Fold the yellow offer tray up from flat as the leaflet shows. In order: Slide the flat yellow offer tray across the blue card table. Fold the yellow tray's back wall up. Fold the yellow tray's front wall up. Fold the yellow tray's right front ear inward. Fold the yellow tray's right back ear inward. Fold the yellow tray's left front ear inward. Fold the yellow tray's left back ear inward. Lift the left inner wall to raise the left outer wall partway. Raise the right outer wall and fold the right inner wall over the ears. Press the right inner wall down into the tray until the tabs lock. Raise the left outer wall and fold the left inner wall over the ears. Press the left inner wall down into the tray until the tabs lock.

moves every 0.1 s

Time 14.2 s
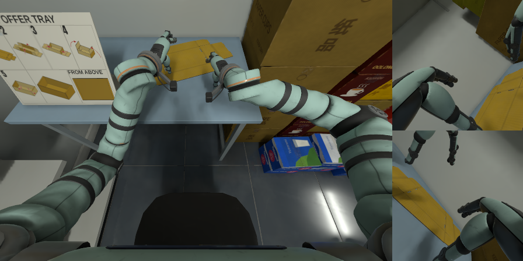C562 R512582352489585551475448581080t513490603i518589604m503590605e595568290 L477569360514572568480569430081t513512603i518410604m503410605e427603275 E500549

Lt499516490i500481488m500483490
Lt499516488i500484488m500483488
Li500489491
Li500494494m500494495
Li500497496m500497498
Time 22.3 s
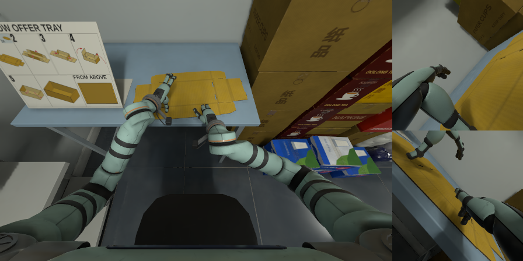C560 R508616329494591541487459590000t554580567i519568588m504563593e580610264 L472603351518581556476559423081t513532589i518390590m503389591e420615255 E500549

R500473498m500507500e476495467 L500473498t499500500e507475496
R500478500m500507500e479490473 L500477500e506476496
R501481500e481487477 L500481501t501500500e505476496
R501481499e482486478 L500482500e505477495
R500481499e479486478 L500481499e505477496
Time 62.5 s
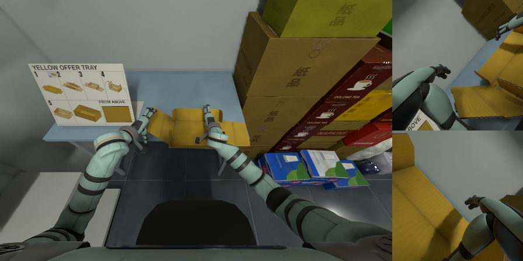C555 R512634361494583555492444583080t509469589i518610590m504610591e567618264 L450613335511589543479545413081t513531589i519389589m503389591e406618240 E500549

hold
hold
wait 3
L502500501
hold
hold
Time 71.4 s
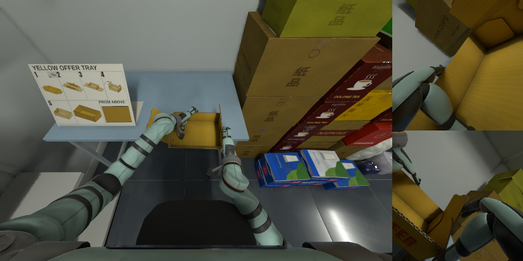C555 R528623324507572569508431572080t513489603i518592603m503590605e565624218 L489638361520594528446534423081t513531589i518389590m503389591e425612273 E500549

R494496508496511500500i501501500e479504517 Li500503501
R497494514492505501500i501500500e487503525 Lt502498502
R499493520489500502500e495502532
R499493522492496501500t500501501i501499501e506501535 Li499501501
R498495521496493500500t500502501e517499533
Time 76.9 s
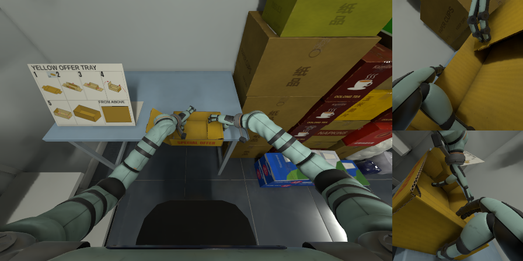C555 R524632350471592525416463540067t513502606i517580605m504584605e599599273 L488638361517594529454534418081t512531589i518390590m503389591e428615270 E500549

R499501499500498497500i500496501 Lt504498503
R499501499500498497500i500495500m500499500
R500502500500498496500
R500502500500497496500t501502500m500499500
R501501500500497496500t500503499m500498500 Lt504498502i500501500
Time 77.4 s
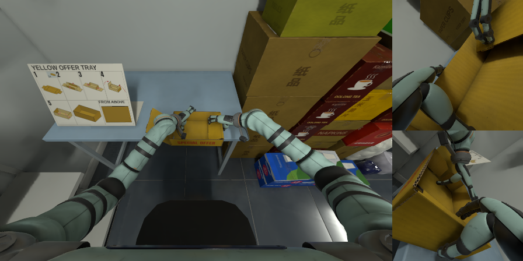C555 R524633350475594524413467538064t513504605i517578605m504583605e598598275 L488637361516594529454534418081t513531589i517390590m503389591e428615270 E500549

R501501500500498497500
R500501500500498497500t500504499i501495500m500497500 Li501501500
R500501499500497496500t500504500i501493500m500496500
R501501499500497496500t500505500i501493500m500496500
R501501500500498497500t500505500i500493500m500495500
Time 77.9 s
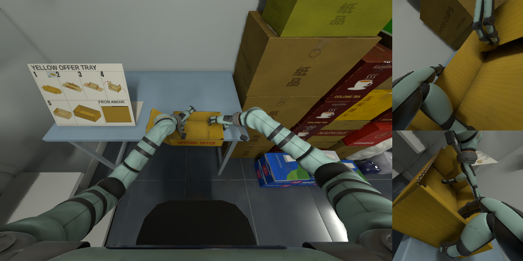C555 R525634350480595523410473533057t513509605i517576605m504580605e598596276 L488638361516594529454533418081t513531589i518391590m503389591e428615270 E500549

R501501500500498496500t500505500i500493500 Lt503498502i500499500
R501501499500497496500i500492500m500496500
R500501499500497497500t500504500m500496500
R500500500501498497500t500504500i500493500m500496500
R501500500501498496500t500505499
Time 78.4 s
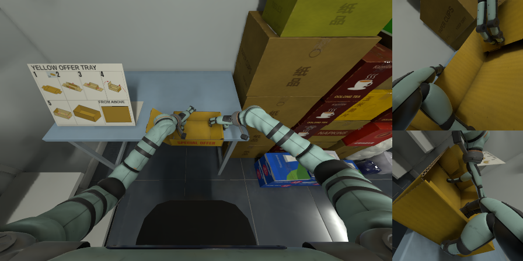C555 R525635350485596523407479528047t513513605i517571605m504574605e598595278 L488638361517594529454534418081t513531589i518390589m503389591e428615270 E500549

R501501499500498496500i500494500m500497500
R501501499500497496500t500505499i500493500m500497500
R501500500500497496500m500497500
R500500500500498497500t500505500i500493500m500497500 Li499501501
R500500499501498497500t500505499i500493499m500496499
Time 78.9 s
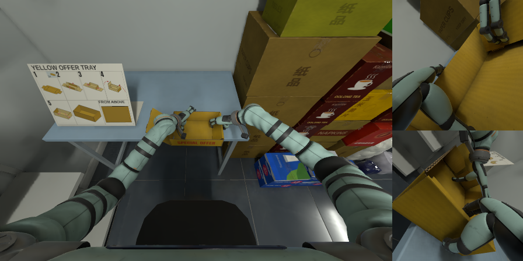C555 R526636350491597523404485524038t513518604i517567605m504570605e598594280 L488638361517594529454534418081t513531589i518390590m503389591e428615270 E500549

R501501499501497496500t500507499i500492499m500496499
R501501500500497496500t501508499i500492499m500496500
R500500500500497496500t501508499i500492499m500497500
R500500499501497496500t501509499i500491499m500496500
R501500499501498497500t500510498i500491499m500496500
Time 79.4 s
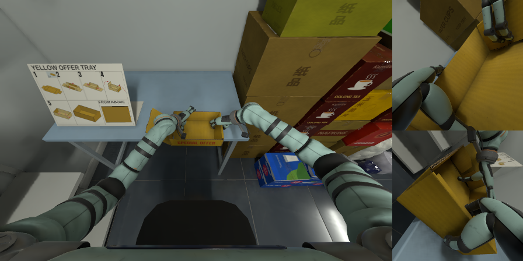C555 R527637350497597524402492519027t513523604i517561605m504565605e597592281 L488638361517594529454534418081t513531589i517390590m503389591e428615270 E500549

R501500500501498498500t500510498i500491499m500496500
R500500500501498498500 Li501500501
R500500500500498498500t500510497i500491498m500498499 Li501500500
R501500500t500512496i500490497m500497499
R502501500t501515496i500487497m500495499
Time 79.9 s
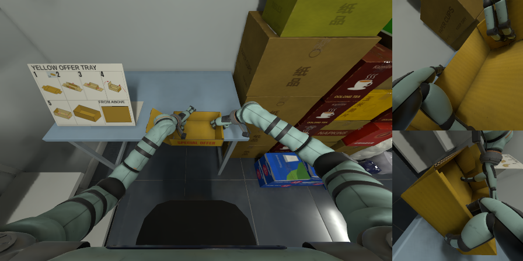C555 R527637350499597525401495515022t514525603i517559605m504561604e597591282 L488638361517594529454534418081t513531589i518389590m503389591e428615270 E500549

Rt501516495i500486496m500495499 Lt503497503
R502501500m500495499 Li500501501
R502501500t500517494i499485496
Ri499484496m500494499
Rt501518493i499483495
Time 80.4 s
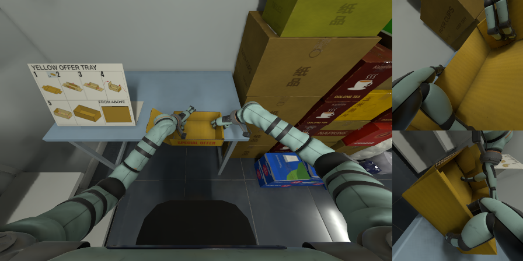C555 R528637350498597525401494515020t513527603i517559605m504561605e598591282 L488638361517594529454534418081t513531589i518390590m503389591e429615270 E500549

Rt501519493i500482495m500493498
R502501500
Rt501520492i500481494m500493498
Rt501521492m500493498 Li500501500
Rt501522491i499481493m500493498
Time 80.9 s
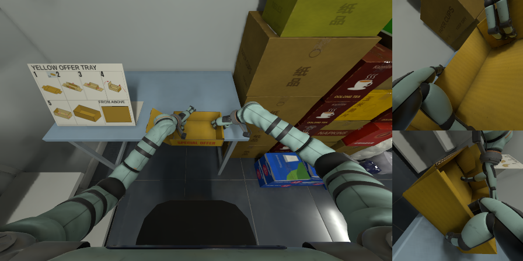C555 R528637350498597525401494515017t513528603i518557605m503559604e598591282 L488638361517594529454534418081t513531589i518390590m503389591e429615270 E500549

hold
Rt502524489i500479492m500491497
hold
hold
R500499499
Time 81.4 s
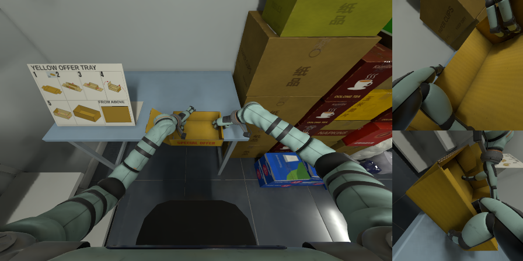C555 R529637350499597524401495516005t513533602i519548603m503552602e598591282 L488638361516594529454533418081t512531588i517390589m503389591e428615270 E500549

R500498499t502521491i498488496m500497500
R500499499
R500499499t501517493i498489496 Li501500501
Rt502519491i498486494m501495498
Rt502517492i498487494m501495498 Lt504497504
Rt501512495i499490496m501497499
Rt502514494i500489496m500496499
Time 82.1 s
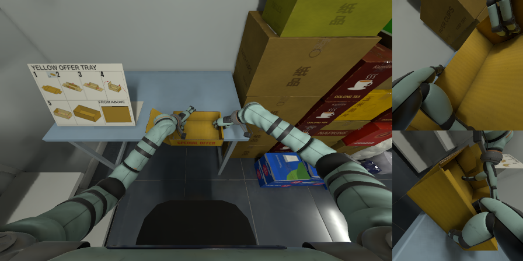C555 R529637350499597524401495515005t512533602i517549604m504553603e598591282 L488637361517594529454534418081t512531589i518389589m503389591e428615270 E500549

Rt502513495i500490497m500497499 Li501502501
Rt502514495i500489497m500496499 Lt504497503
Ri499489496
Rt503518492i499486494m500494498
R500501500503501500500t503517493i499487495 Lt504497503
R500502500509501501500t503516494
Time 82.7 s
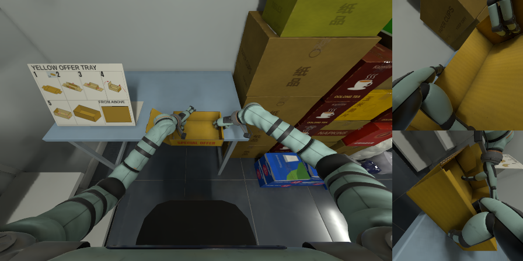C555 R529637350499597526401494516005t512533603i517549604m504552603e599592281 L488638361517594529454533418081t513531589i518390590m503389591e428615270 E500549

R500502500512501501500t502513495i500489496m500495498 Li500501501
R501503500512501501500t502512496i500491497m500496499 Lt504497503
R501505500512501501500t502511496i500492497e500516482
R500506501513502501500t502510497e498517482
R500505501513502501500t502509497i499493498m500496498e499515483
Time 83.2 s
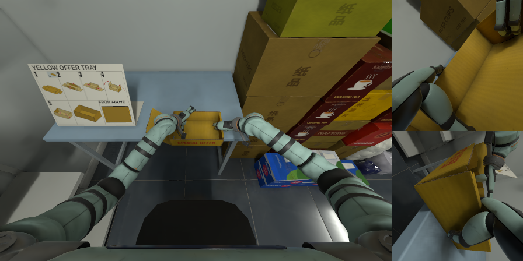C555 R529638350497587549402488516005t512532603i518548604m504552604e600598273 L488638362517594529454534418081t513531589i518390590m503389591e428615270 E500549

R501505501512501501500t503509497e498514483
R501506501512501501500i499494498e497514482
R501508500513502501500t501511496i500493498m500499500e496514481
R501509500512501501500e497513484 Li500501500
R502510500 L500506500
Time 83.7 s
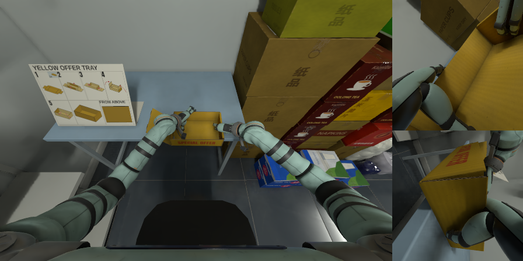C555 R529638351497578562403483517006t514531604i518547605m504552604e599604266 L488638362517594529454534418081t513531589i518391590m503389591e429615271 E500549

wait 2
Li500499501
Li500499500
Rt500511496i499495498
R502507500t500505498i499497499m500499500
R502502500t500499500i501500500m500501500
R502498500i500501500 Lt503497502
